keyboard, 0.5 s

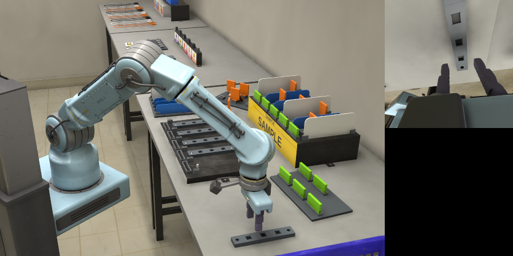R 141 704 980, 0 100 1, 26 1 -97, 44. Base. Camera 765, 0 42 91, 100 1 0

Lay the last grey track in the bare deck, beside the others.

> d13 f15 s1
